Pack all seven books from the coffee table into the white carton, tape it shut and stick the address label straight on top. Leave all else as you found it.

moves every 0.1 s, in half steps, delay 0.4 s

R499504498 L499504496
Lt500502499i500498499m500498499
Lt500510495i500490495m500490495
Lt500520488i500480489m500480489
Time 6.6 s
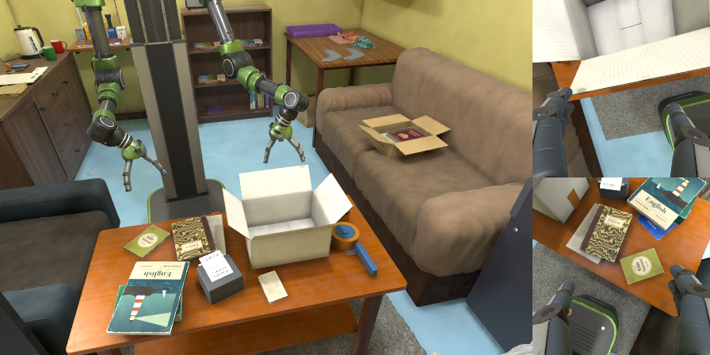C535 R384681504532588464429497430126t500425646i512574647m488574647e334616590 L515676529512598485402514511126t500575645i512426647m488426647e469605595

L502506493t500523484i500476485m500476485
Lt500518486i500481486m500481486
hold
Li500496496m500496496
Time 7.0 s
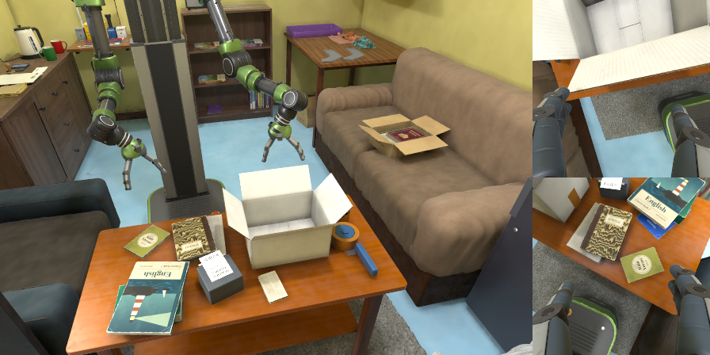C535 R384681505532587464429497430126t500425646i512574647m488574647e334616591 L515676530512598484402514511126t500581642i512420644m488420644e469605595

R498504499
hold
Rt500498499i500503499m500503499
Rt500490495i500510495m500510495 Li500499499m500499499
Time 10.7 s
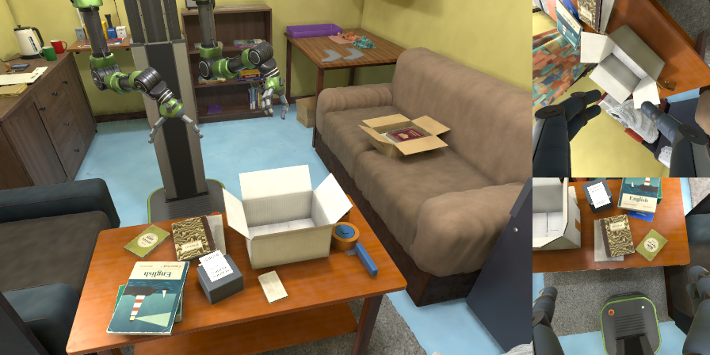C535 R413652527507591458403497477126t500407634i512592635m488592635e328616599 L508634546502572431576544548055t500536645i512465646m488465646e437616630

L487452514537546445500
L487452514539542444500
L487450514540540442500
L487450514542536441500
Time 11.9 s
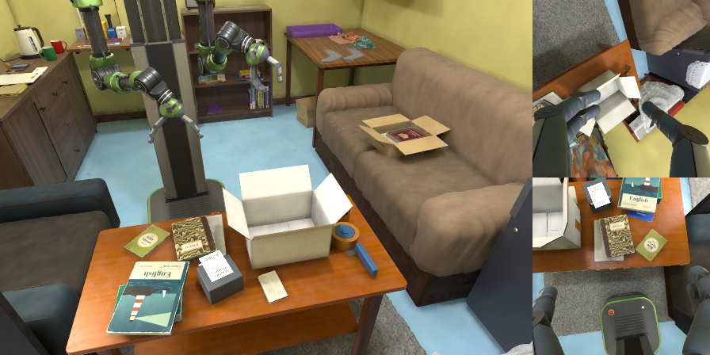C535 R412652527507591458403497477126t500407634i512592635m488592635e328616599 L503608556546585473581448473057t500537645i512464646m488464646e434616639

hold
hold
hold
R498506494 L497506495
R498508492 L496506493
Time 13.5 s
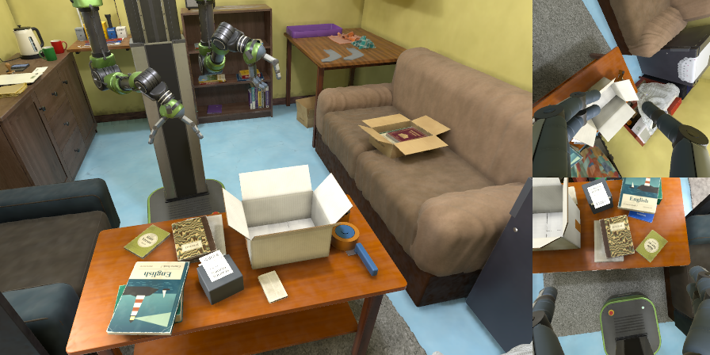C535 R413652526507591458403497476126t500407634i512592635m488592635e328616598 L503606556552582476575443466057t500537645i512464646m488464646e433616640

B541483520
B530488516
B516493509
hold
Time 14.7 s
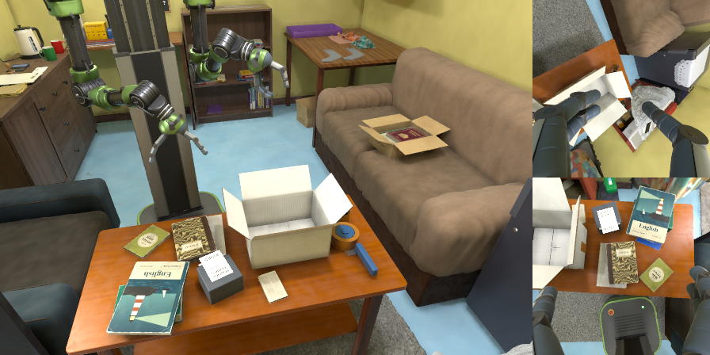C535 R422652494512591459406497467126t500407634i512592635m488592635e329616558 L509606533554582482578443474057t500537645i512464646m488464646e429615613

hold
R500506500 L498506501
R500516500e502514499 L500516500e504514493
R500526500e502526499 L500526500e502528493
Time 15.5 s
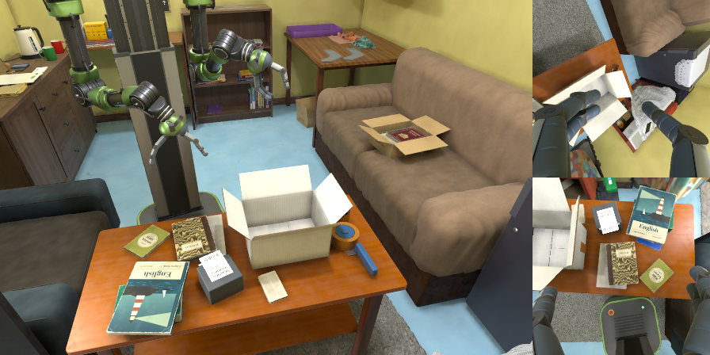C535 R422654493511591459406497467126t500407634i512592635m488592635e329616558 L509607531554582482578443474057t500537645i512464646m488464646e429615612

R499564502e500554500 L499564502e500554500
R498558501e502554499 L498558501e503554495
R498554501e502554499 L499554502e503554495
R498554501e502554499 L498554501e503554495
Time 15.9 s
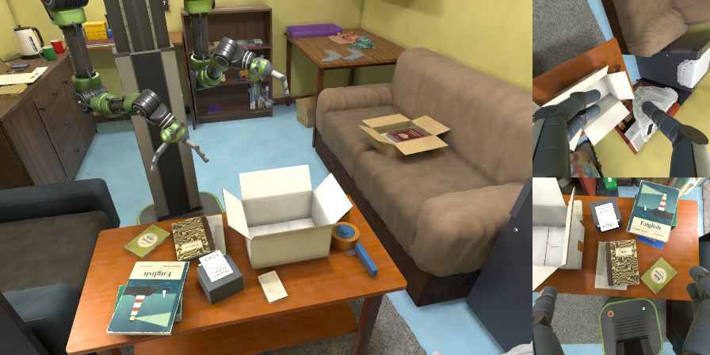C535 R422661493511591459406497467126t500407634i512592635m488592635e329624558 L509615531554582482578443474057t500537645i512464646m488464646e429623613

R501556502e502554499 L499556502e503554495
R501554502e502554499 L499554502e503556495
R501554502e502554499 L499554502e503556495
R498552501e502554499 L498552501e504556493
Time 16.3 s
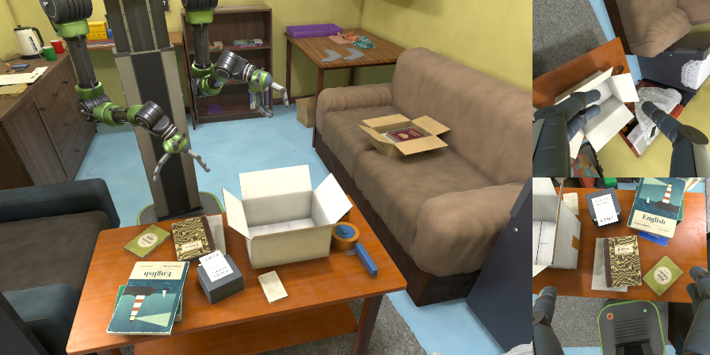C535 R422671493511591460406497467126t500407634i512592635m488592635e329633558 L509625531554582482578443474057t500537645i512464646m488464646e429631613

R498554501e502554499 L498554501e502556493
R498556501e502554499 L498556501e503556495
R498558501e502554499 L499556502e503554495
R499556502e502554499 L499556502e503554495
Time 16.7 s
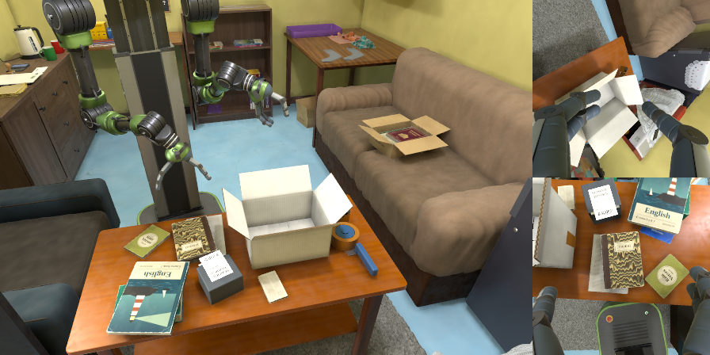C535 R422680493511591459406497467126t500407634i512592635m488592635e329642558 L509634532554582482578443474057t500537645i512464646m488464646e429641613

R499554502e502554499 L499554502e503554495
R501552502e502554499 L498554501e502554493
R500554500e502554499 L498554501e502554493
R500556500e502554499 L500554500e503554495
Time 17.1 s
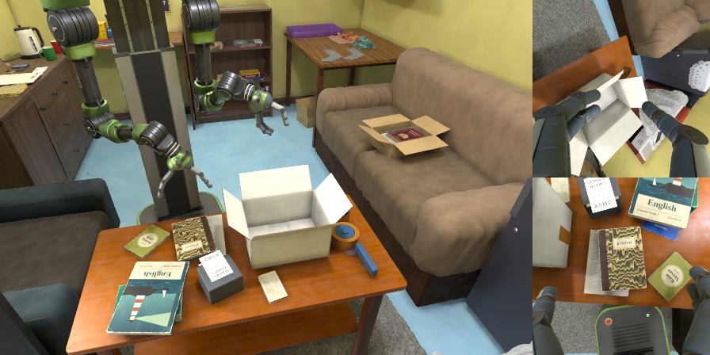C535 R422690493511591459406497467126t500407634i512592635m488592635e329651558 L509643531554582482578443474057t500537645i512464646m488464646e429650613

R498556501e502554499 L501554502e503554495
R498552501e502554499 L499552502e502554493
R498550501e502554499 L499550502e504556493
R499542502e503554497 L498544501e507556488
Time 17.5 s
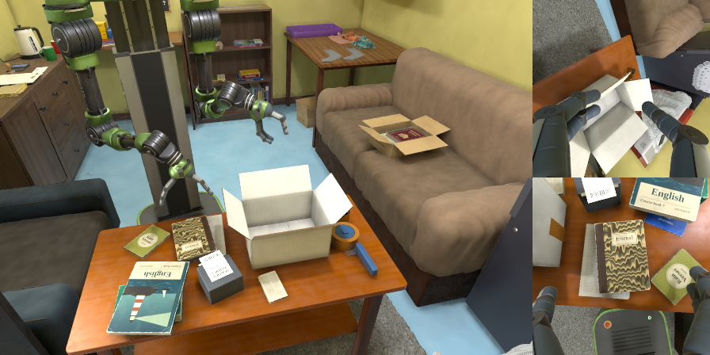C535 R422698493511591459406497467126t500407634i512592635m488592635e329660558 L509652532554582482578443474057t500537645i512464646m488464646e429659613

R501532502e503544497 L498532501e507546488
R501520502e503526497 L498520501e506528490
hold
hold
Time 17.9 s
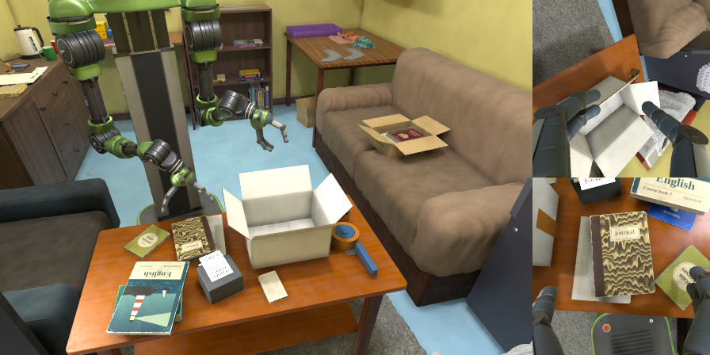C535 R422707493511591459406497467126t500407634i512592635m488592635e329669558 L509661532554582482578443474057t500537645i512464646m488464646e429668613

R498504501
hold
hold
R500504500
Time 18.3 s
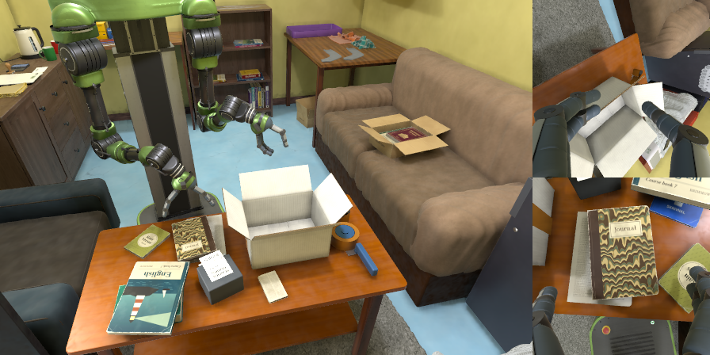C535 R422711493511591459406497467126t500407634i512592635m488592635e329675558 L509665531554582482578443474057t500537645i512464646m488464646e429674612

R498514494
R500526484
R499546471
R500562461
R499570465
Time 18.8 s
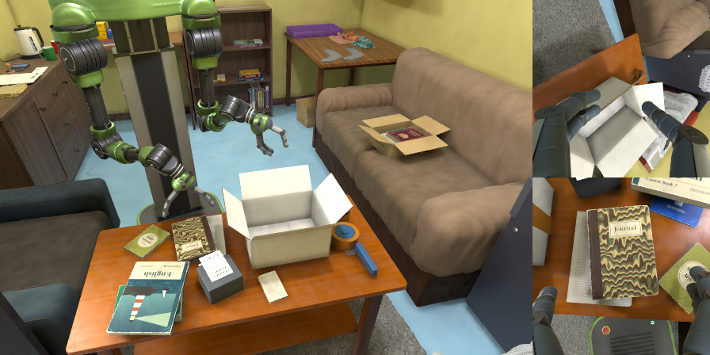C535 R422712493511591459406497467126t500407634i512592635m488592635e329675558 L509665531554582482578443474057t500537645i512464646m488464646e429674612

R501568473
R502556483
R501546489
hold
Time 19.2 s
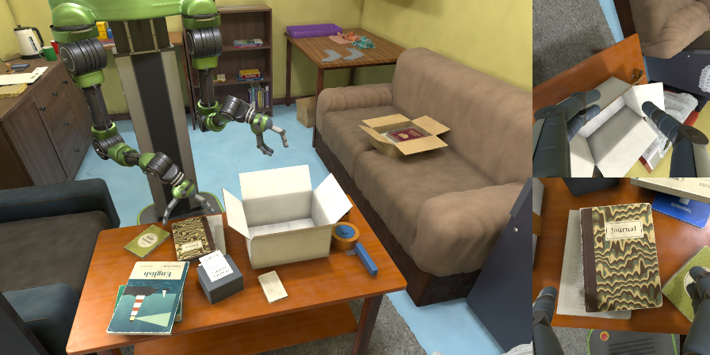C535 R422719488511591460406497467126t500407634i512592635m488592635e330675557 L509665531554582482578443474057t500537645i512464646m488464646e429674612

R499516498
hold
Rt500505504i500497502m500497502
Rt500513509i500490507m500490507
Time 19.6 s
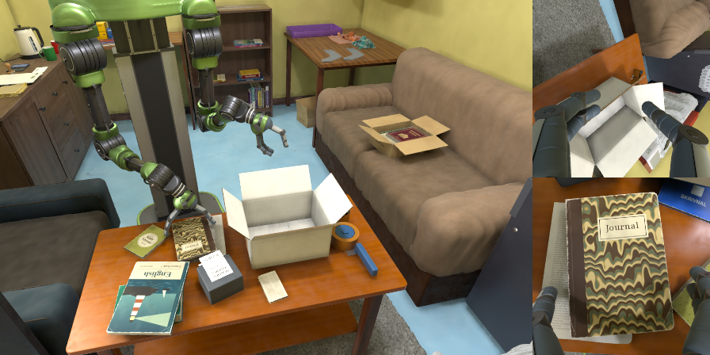C535 R423728485511591460406497467126t500407634i512592635m488592635e333675556 L509665531554582482578443474057t500537645i512464646m488464646e429674612

Rt500513509i500487509m500487509
Rt500506504i500487508m500487508
Rt500501500i500494504m500494504
Rt500506503i500498501m500498501
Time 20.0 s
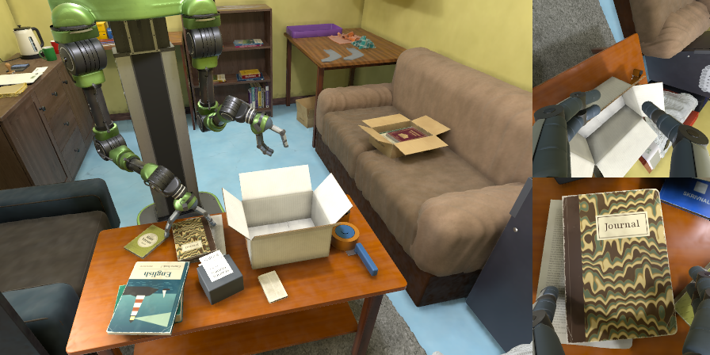C535 R423729484511591459406497467126t500410636i512590636m488590636e333675556 L509665531554582482578443474057t500537645i512464646m488464646e429674612

Rt500514506i500494502m500494502
Rt500523508i500486504m500486504
Rt500526508i500483505m500482506
Rt500522507i500487504m500483505
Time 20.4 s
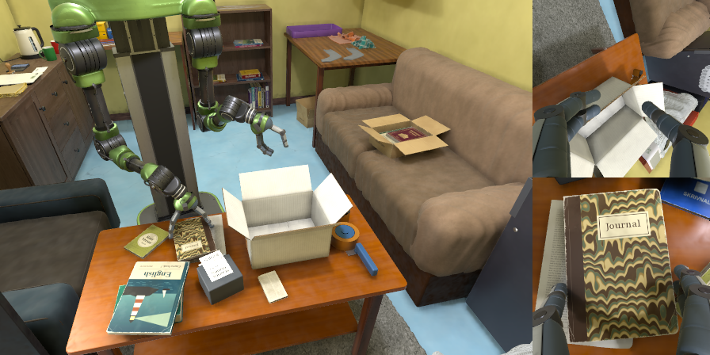C535 R423729484512591459406497467126t500417641i512578645m488578645e333675556 L509665532554582482578443474057t500537645i512464646m488464646e429674612

Rt500518506i500489504m500485505
Rt500512505i500494503m500489504
Rt500508503i500497501m500492503
Rt500506503i500499501m500494503
R498504507t500510504i500496501m500489504
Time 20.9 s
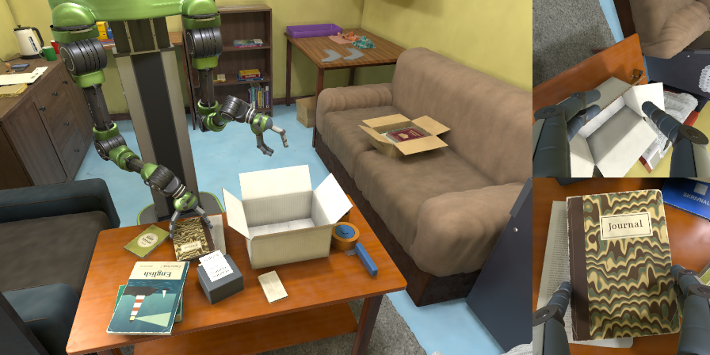C535 R423729484512591459406497466126t500423644i512574646m488578644e333675556 L509665532554582482578443474057t500537645i512464646m488464646e429673612

R498504530t500512505i500494502m500488505
R495504559500498500500t500511504i500495502m500488504
R494504588t500509504i500496502m500491504
R492506603500496500500t500506502i500497501m500492503
R492506603500496500500t500505502i500497501m500492503
R494506595502496499500t500508503i500495502m500487505
R495504566502496499500t500507503i500496502
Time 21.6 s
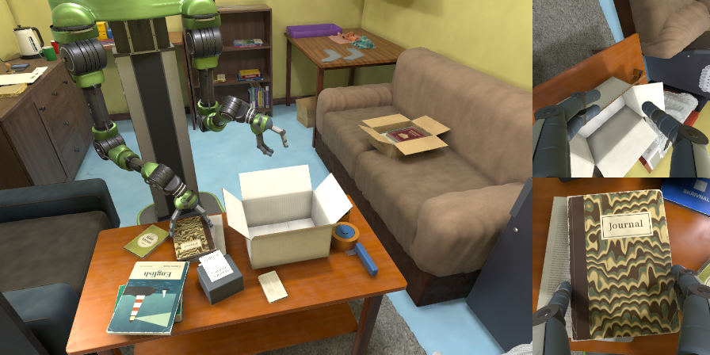C535 R423729488512591459406497466126t500423644i512575646m488578644e331675557 L509665531554582482578443474057t500537645i512464646m488464646e429674612

R497504536
Rm500489504
Rt500507503i500497501m500491503
Rt500510504i500494502m500486505
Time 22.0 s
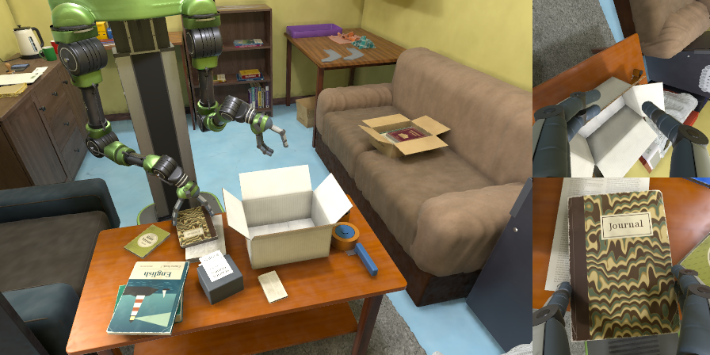C535 R422729504512590459407497465126t500422644i512575646m488579644e322674560 L509665532554582482578443474057t500537645i512464646m488464646e429674612

Rt500511504i500493502m500485505
Rt500505502i500497501m500493503 L492506502500502500500
Rt500499500i500501500m500501500 L476514504499506498500
Rt500498499i500502499m500502499 L450532505497512497500
Rt500497498i500503498m500502498 L417552506495520495500
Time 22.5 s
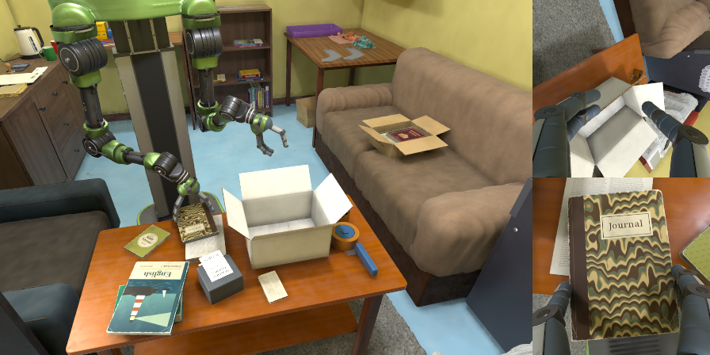C535 R422729508513590459407497463126t500422644i512575646m488578644e320673560 L509665531554582482578443474057t500537645i512464646m488464646e429674612

R499496504t500496498i500503498m500503498 L390572506492528494500
R501480504t500492495i500510494m500507495 L373584507492534494500
R494460502t500491493i500512492m500509493 L365588507492536494500
R481446497500502500500m500507495 L363590505492536494500
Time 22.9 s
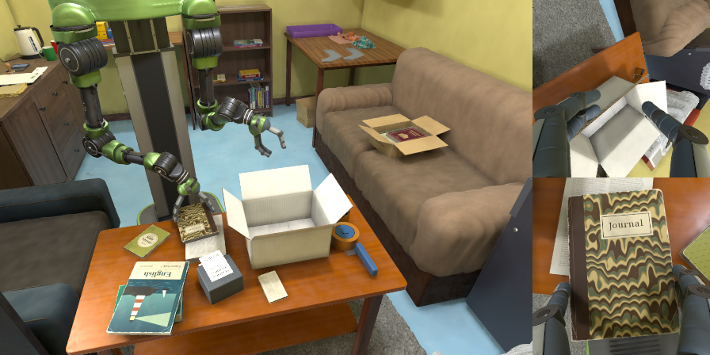C535 R422729508513591459407497463126t500421643i512577645m488580644e320673560 L505667532554582480577442472057t500537645i512464646m488464646e428673617

R447446489499506498500t500496497 L365590505492536492500
R409456483501510498500 L367590504492534492500
R374468478501512496500 L369590504492534492500
R357474474501514496500 L366590502494534493500
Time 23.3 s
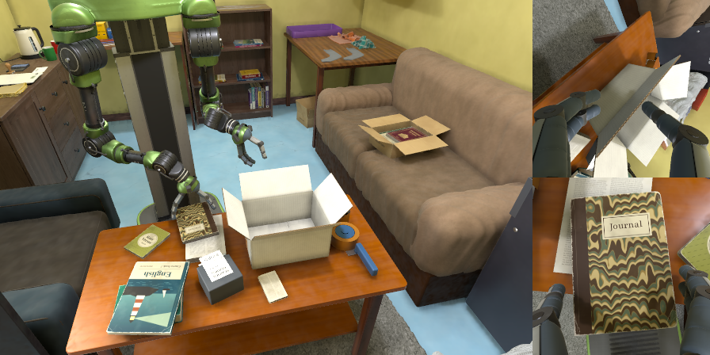C535 R421726509513591460407497463126t500413638i512585640m488586639e319673560 L486680532553578468569438462057t500537645i512464646m488464646e430664641

R350476474501514496500t500507505i500493505m500492505 L366590502494536493500
R350478474501514496500t500512508i500489508m500487508 L368590500494534493500
R358480473501514496500t500512508i500489508m500488508 L369592499494534493500
R376482477501512496500i500492505 L368594496494534493500
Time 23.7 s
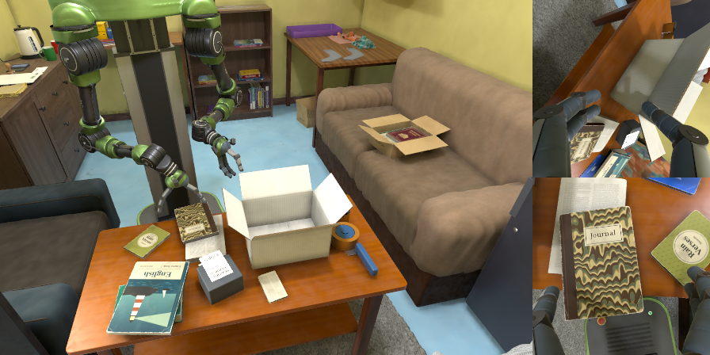C535 R409718506513591460405499467126t500409635i512590636m488590637e311670568 L463694533549574454556433452057t500537645i512464646m488464646e457659647

R404488482501510498500t500507503i500494502m500496502 L370596493494534493500
R442494491t500502501i500497501m500498501 L375594490494534493500
R472498495500504500500t500507503i500495502m500495502 L389586486495530495500
Rt500501501i500498502m500498502 L415570485497524497500
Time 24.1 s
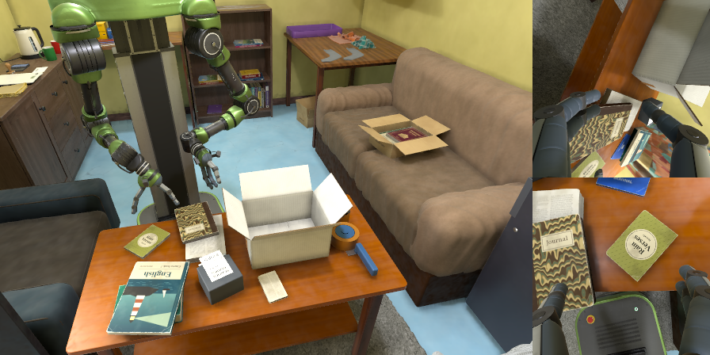C535 R384714502512591460403502475126t500419642i512581643m488580643e310663590 L441709532542569441543428445057t500537645i512464646m488464646e475662627

Rm500499501 L444550486499516498500
R500504500 L473528491500510500500
hold
L498506499
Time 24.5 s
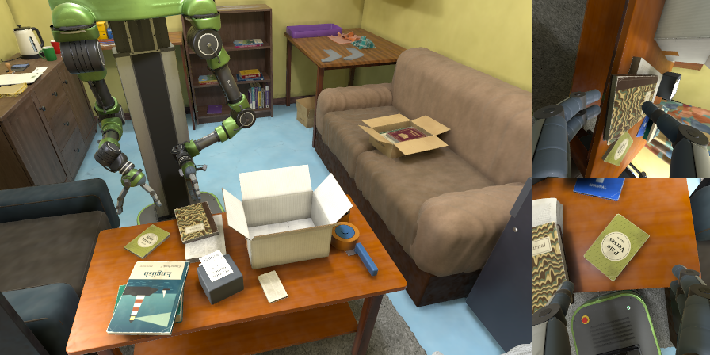C535 R371712500512591460402504479126t500425645i512575645m488575646e321661600 L420724531532565431528424442057t500537645i512464646m488464646e469669611

hold
hold
hold
hold
